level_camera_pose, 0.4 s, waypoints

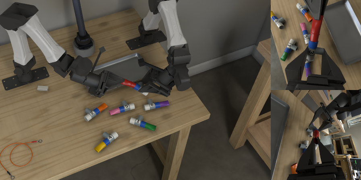R -8 1206 1002, 92 39 -10, 32 -86 -40, 11. L 73 1242 1002, -57 82 -6, 8 13 99, 45. Camera 2139, 3 78 62, 100 -4 0
R498802501592539490532414460011 L518810500443582494508513599045

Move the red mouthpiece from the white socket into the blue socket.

R499802500591539491532415459007 L519809501454588492504511599040
